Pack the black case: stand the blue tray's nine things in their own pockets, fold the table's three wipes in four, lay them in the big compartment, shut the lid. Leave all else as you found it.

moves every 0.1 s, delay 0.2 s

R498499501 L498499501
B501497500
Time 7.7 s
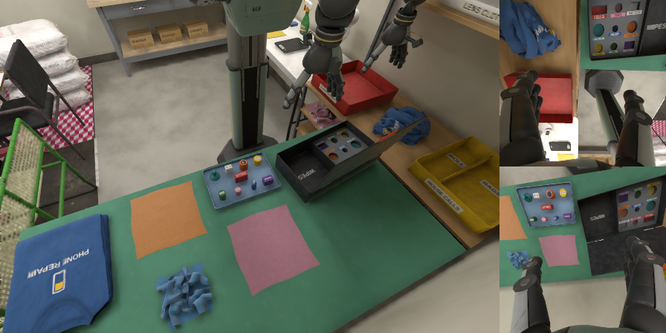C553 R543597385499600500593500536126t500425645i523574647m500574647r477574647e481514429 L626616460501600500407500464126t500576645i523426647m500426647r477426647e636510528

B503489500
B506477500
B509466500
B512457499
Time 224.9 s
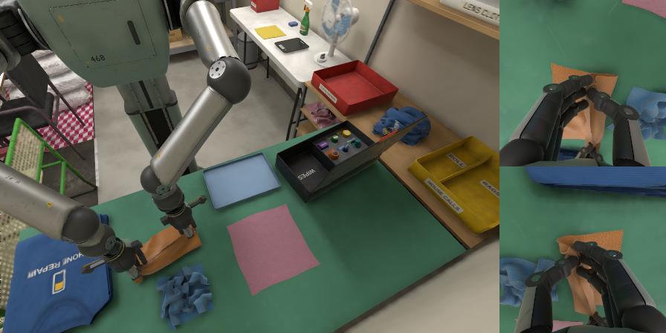C553 R410693301500600500447500585001t500484643i523495644m500503645r477494644e357573323 L447691330500600500553500415000t500516643i523506644m500499646r477504644e489575371

R498501505 L498503507
R499500503
hold
hold
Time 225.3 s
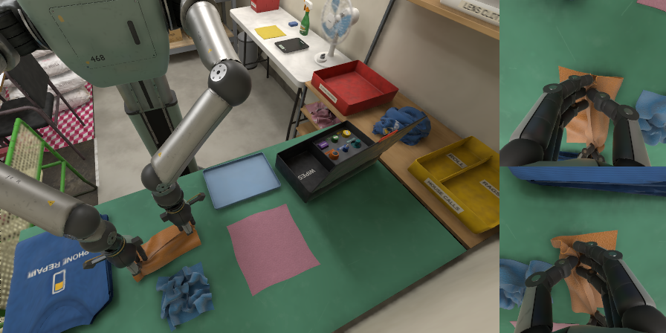C553 R409695303500600500447500585001t500484643i523495644m500503645r477494644e355574323 L445694333500600500553500415000t500516643i523506644m500499647r477504644e489577371

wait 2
R499503501 L500503502
R499507501 L499508503
R499509502 L499511504500499501500
R498509502 L499510504
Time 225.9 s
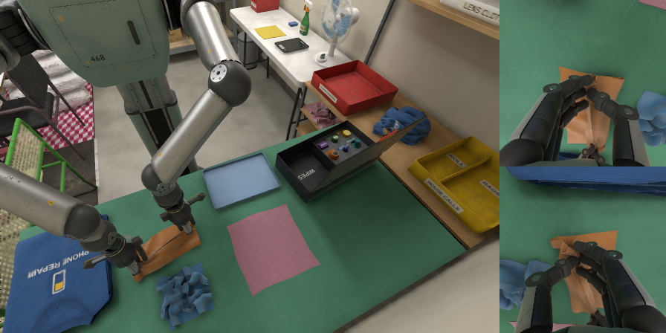C553 R409696303500600500447500585001t500484643i523495644m500503645r477494644e355575323 L445694333500600500553500415000t500516643i523506644m500499647r477504644e489577371

R498505501
L500501502
hold
hold
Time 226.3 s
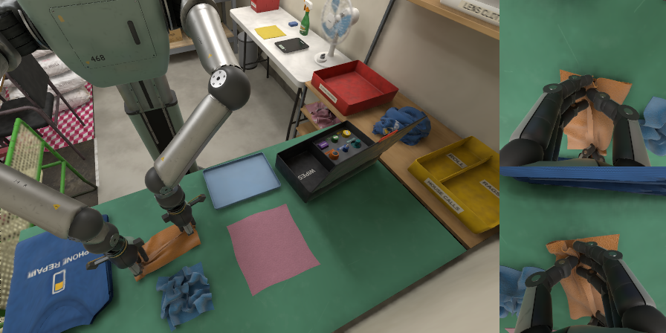C553 R408699304500600500447500585001t500484643i523495644m500502645r477494644e356577323 L444698334499600500553500416000t500515643i523506644m500499647r477504644e489580372

hold
R500499501
R499499502t500502499i500503501m500499499r500503501 L500499502t500495498i500497501m500504498r500497501
R498499504t500493501i500516503m500513502r500516503 L498499504t500505500i500484503m500489500r500484502
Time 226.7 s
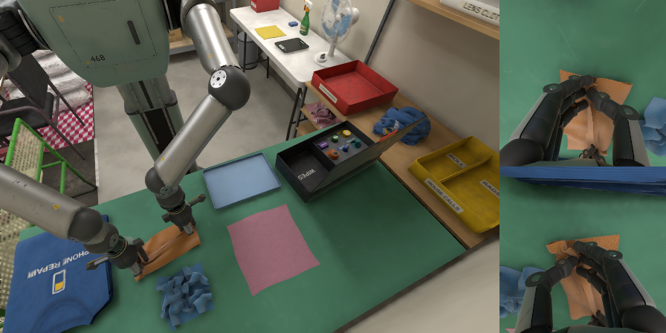C553 R408699304500600500447500585001t500484643i523495644m500502645r477495644e356577323 L444699334499600500553500416000t500515643i523506644m500498647r477504644e489580372

R498498505499501500500t500482502i500534503m500527502r500535503 L498499505t500516502i500472504m500476501r500473503
R498498505t500479502i500537501m500532501r500538501 L497499505t500520502i500468502m500471500r500470502
R498499506i500528500r500528500 L497499505r500478501
R497499506 L497499506500501499500i500483499m500485499r500483499
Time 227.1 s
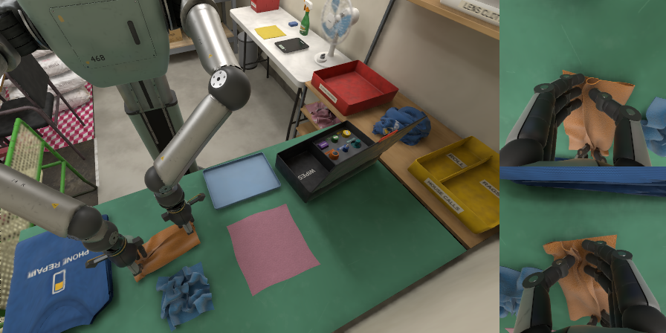C553 R407699305500600500447500585033t500472644i523521647m500523647r477521647e354577323 L443698336499600500554500416027t500525644i523483647m500481647r477483647e489580372

R497498506r500506500 L498499506t500505500r500490500
R497498505 L497499505500500500500r500494500
R498499504 L498499504
hold
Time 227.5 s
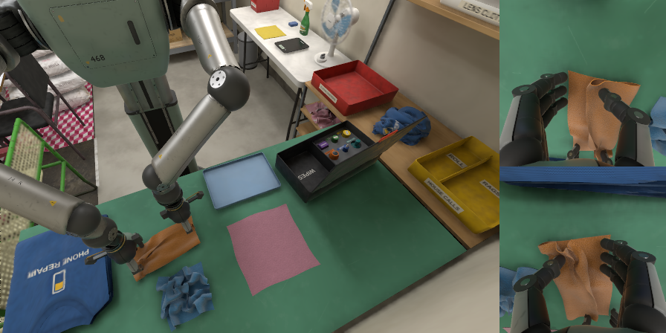C553 R406699307500600499447500585055t500463645i523535647m500536647r477535647e353576323 L442698337500600500553500415051t500535645i523467646m500466647r477467647e488580372

hold
hold
R501495502 L500496501
R501490501500499500500 L500491500
R502486500 L501488499
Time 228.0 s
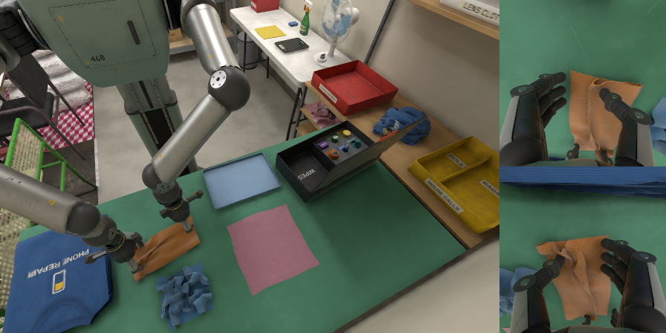C553 R406699307500600500447500585056t500463645i523536647m500536647r477536647e352576323 L442698338500600500553500415052t500535645i523467646m500466646r477466647e489580372

R503485501500498500500 L501486498
R506485501500496500500 L501486495
R507487501500494500500 L501488493
R506490501500495500500 L500490494
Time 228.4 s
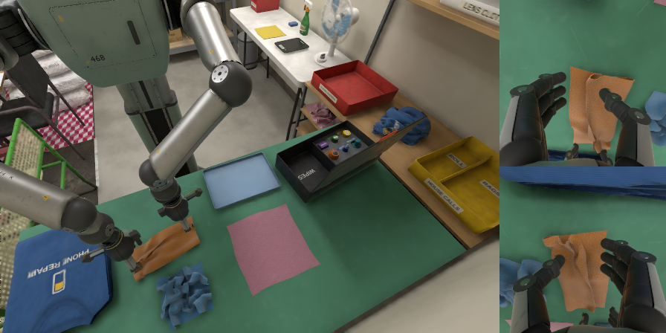C553 R407693307500600499445501584056t500463645i523536647m500536647r477536647e352573323 L442693337500600500553500415052t500535645i523466646m500466646r477466647e490577371

R505493500500497500500 L500493496
R503496501500498500500
L500498500
L500499501
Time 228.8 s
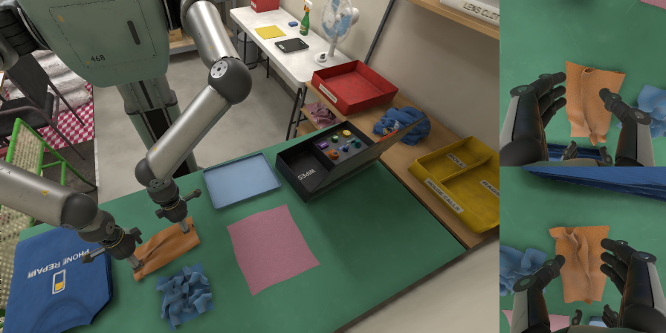C553 R409690307500600500440500580056t500463645i523536647m500536647r477536647e353570322 L442690334500600500553500415052t500535645i523466646m500466646r477466647e489575371

hold
hold
R502501498501499500500t500503500i500496500m500497500r500497500
R504503494501497500500t500507500i500493500m500493500r500493500
R507505491501495501500t500510500i500495500m500490500r500495500
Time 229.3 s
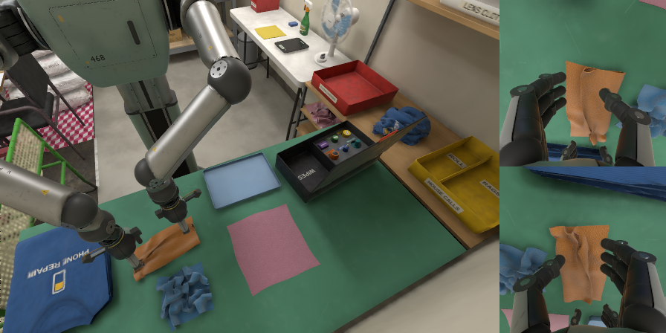C553 R409690307500600500439500580056t500463645i523536647m500536647r477536647e353570322 L442690334500600500553500415052t500535645i523466646m500466646r477466647e489575371

R508506489501494501500t500505500i500495500m500495500r500495500
R506509492t500505500i500495500m500495500r500495500
R503512496500498500500t500501500i500498500m500499500r500499500
R500511499t500506499i500497499m500497499r500497499
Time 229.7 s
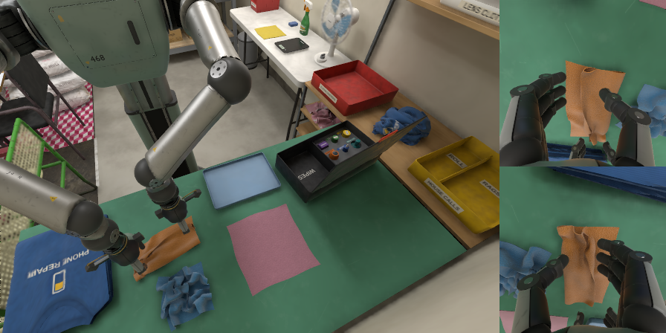C553 R412692303499600502434498575041t500470645i523530647m500528647r477530647e359572323 L442690334500600500553500415052t500535645i523466646m500466646r477466647e489575371

R500507501t500502500i500498500m500498500r500498500
R500503501t500503500
Rt500500501
Rr500499500
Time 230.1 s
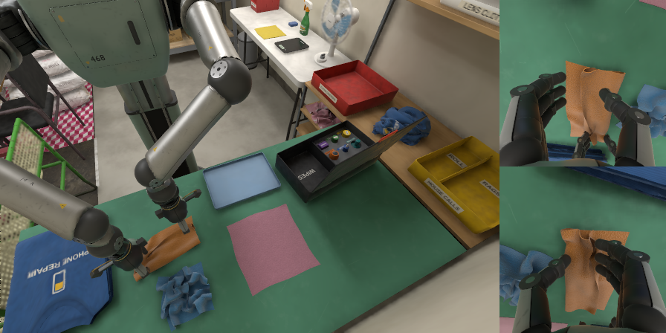C553 R413697302499600502433498574036t500473645i523527646m500526646r477527646e361576324 L442690334500600500553500415052t500535645i523466646m500466646r477466647e489575371

Rt500499500
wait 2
R499502502
R499505503
R499506503499500501500
R499505502
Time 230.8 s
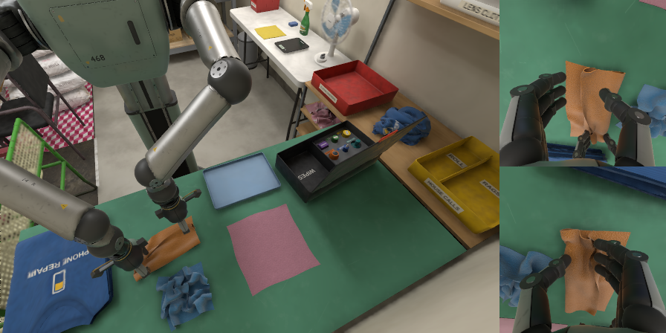C553 R413698302499600502433498574035t500473645i523526647m500525647r477526647e361576324 L442690334500600500553500415052t500535645i523466646m500466646r477466647e489575371

hold
R499500501
hold
hold
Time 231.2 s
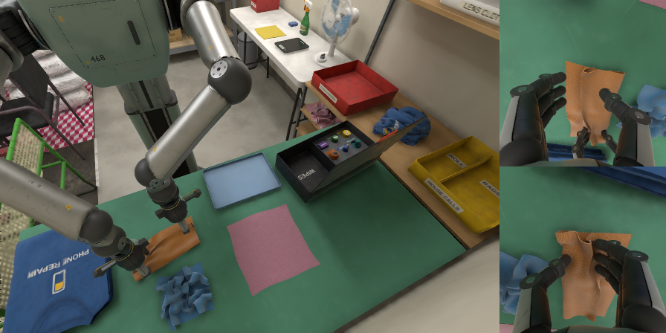C553 R412700303498600501433498574035t500473645i523526647m500525647r477526647e362578324 L442690334500600500553500415052t500535645i523466646m500466646r477466647e489575371

hold
R500500501
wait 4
R500500501
hold
hold
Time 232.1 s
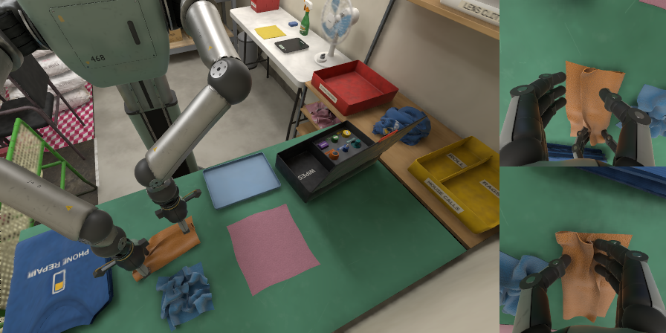C553 R412700302498600501433498574035t500473645i523526647m500525647r477526647e362578324 L442690334500600500553500415052t500535645i523466646m500466646r477466647e489575371

R500499502
hold
hold
Ri500507501m500507501r500507501
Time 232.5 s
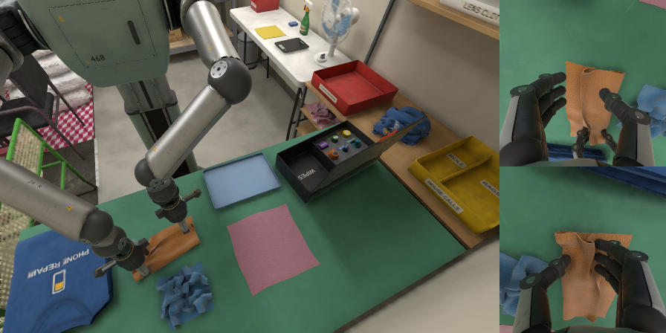C553 R412701303498600501433498574035t500473645i523526647m500525647r477526647e362578325 L442690334500600500553500415052t500535645i523466646m500466646r477466647e489575371

hold
Ri500508501m500507501r500507501
Ri500508501m500508501r500508501
Ri500508501m500508501r500508501
Ri500507500m500508500r500508500
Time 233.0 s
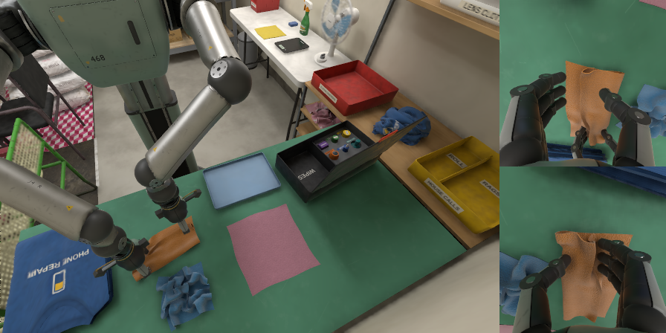C553 R412701303498600501433498574041t500473645i523532648m500531647r477532647e362578324 L442690334500600500553500415052t500535645i523466646m500466646r477466647e489575371

Ri500506500m500507500r500507500
Ri500506500m500506500r500506500
Ri500506499m500506499r500506499
Ri500505499m500505499r500506499
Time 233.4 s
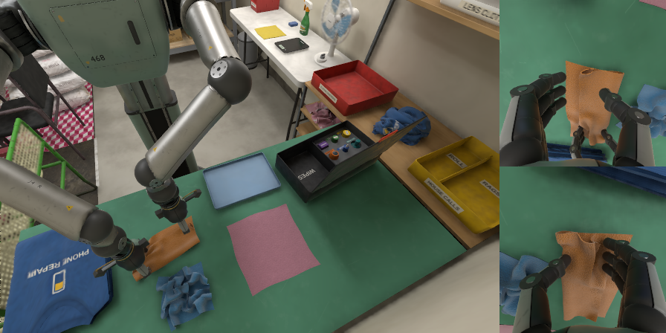C553 R412701303498600501433498574050t500473645i523540648m500540648r477540648e362578324 L442690334500600500553500415052t500535645i523466646m500466646r477466647e489575371

Ri500505499m500505499r500505499
Ri500505499m500506499r500506499
Ri500505499
hold
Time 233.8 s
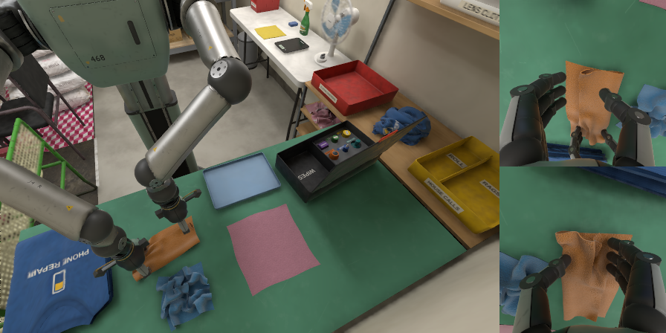C553 R412701303498600501433498574056t500473645i523546648m500546647r477547647e362578324 L442690334500600500553500415052t500535645i523466646m500466646r477466647e489575371

hold
R500500501
hold
hold
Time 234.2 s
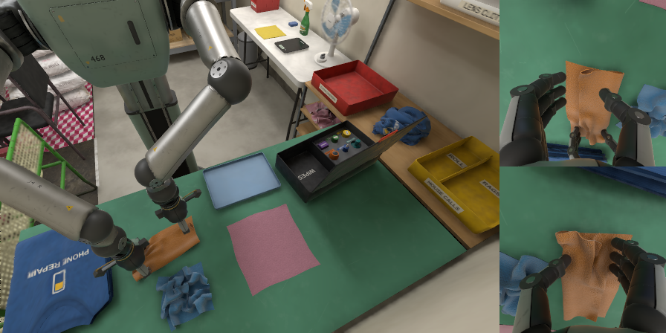C553 R412701303498600501433498574060t500473645i523551647m500550647r477550647e362578324 L442690334500600500553500415052t500535645i523466646m500466646r477466647e489575371

hold
Ri500504500m500504500r500504500
Ri500503500m500503500r500503500
Rm500503500
Ri500502500m500502500r500502500
Rm500502500
hold
Ri500502500m500502500r500502500
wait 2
R500492501m500502500
R500486502i500501501r500501501
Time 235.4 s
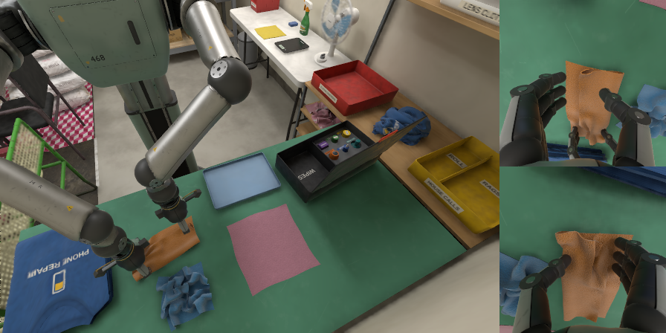C553 R412701303498600501433498574065t500473645i523556647m500555647r477555647e362578325 L442690334500600500553500415052t500535645i523466646m500466646r477466647e489575371

R499483502
R499485502i500501500r500501500
R500490502i500502500m500501500r500502500
Ri500503500r500503500
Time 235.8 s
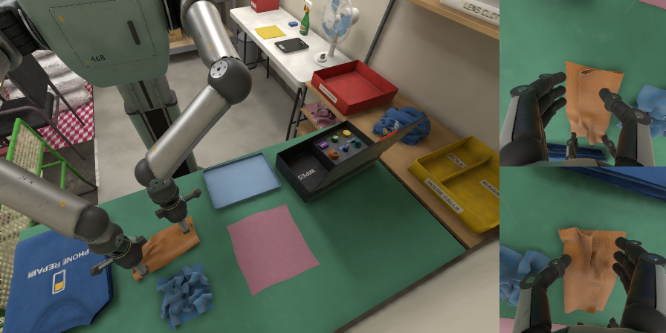C553 R412695303498600501433498574066t500473645i523557647m500557647r477557647e360575324 L442690334500600500553500415052t500535645i523466646m500466646r477466647e489575371

Ri500502500r500502500
Ri500502500r500502500
Ri500502500m500501500r500502500
hold
R499499502500501499500t500496500i500498499m500497500r500498499 L501500501t500497500i500503500m500503500r500504500
R497499504500502499500i500494499m500493500r500494499 L502502501t500495500i500505500m500505500r500505500
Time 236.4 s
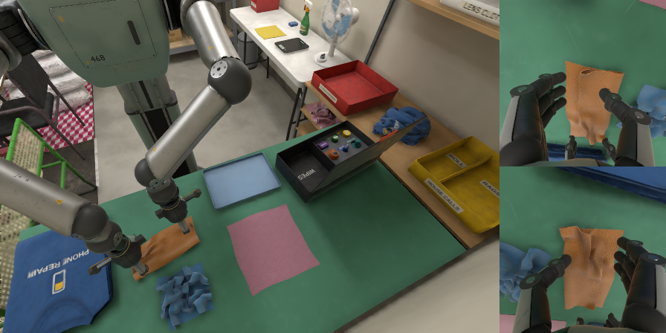C553 R412694303498600501433498574067t500473645i523560647m500557647r477560647e360574323 L442690334500600500553500415052t500535645i523466646m500466646r477466647e489575371

R494499507500502500500t500497500i500491499m500490499r500491499 L503505501r500505500
R493499510500503500500i500490500m500489500r500490500 L504508501500499500500t500495500i500505500m500505500r500505500
R493500510500504500500i500489500m500489500r500489500 L505509500t500495500i500505500m500505500r500505500
R493502510500504500500i500488500m500489500r500488500 L504508500t500495500m500505500
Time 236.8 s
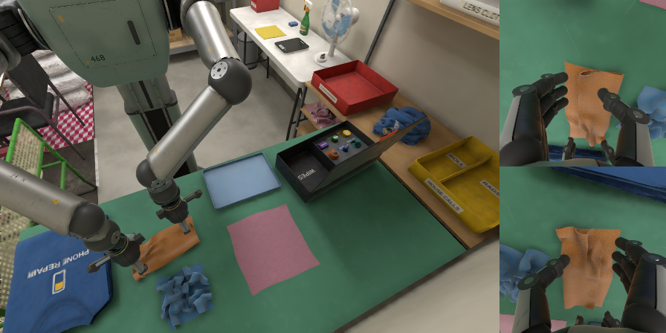C553 R411694304499600501434498576064t500470645i523555647m500552647r477555647e357574323 L443691334500600500553500415045t500532645i523470646m500469647r477470647e489576371

R495504508i500488500m500488500r500488500 L503508500t500497500i500501500m500501500r500502500e497504500
R497507505i500488500m500488500r500488500 L502509501t500493498i500503499m500503499r500504499e495504499
R498510503i500488500m500490500r500488500 L502510501t500499500i500500501m500501500r500501500
R499511502i500494500m500495500r500495500 L501509501t500496499i500502500m500502500r500503499
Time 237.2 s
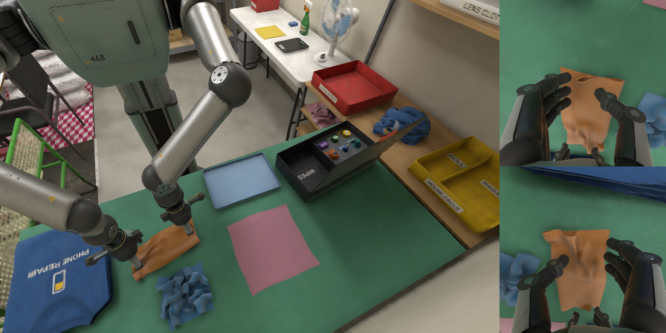C553 R408695308499600501438499579052t500469645i523542647m500539647r477542646e354574323 L445695333500600500554500416036t500527645i523474646m500474647r477475647e489578371

R499508501i500495500m500496500r500495500 L501506501t500501501i500500501r500499501
R500505501t500502500i500499500m500499500r500499500 L501504501r500499500
R500503502t500505499i500498500m500498500r500498500 L500502501
Rt500499500i500497500m500499500r500498500 Lt500501500
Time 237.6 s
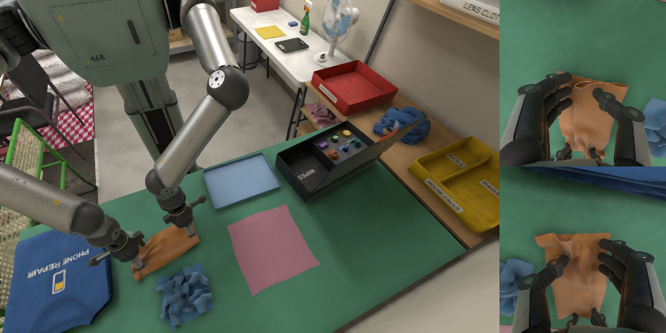C553 R407700308499600501438498579044t500469645i523533647m500531647r477533647e354577323 L445699333500600500554500416031t500524644i523475647m500475646r477477646e488580371

Rt500499500r500497500
Rr500498500
hold
Rt500502500i500497500m500497500r500498500 Lt500497500i500504500m500502500r500503500
Rt500504500i500495500m500495500r500495500 L499500500t500495500i500506500m500504500r500505500
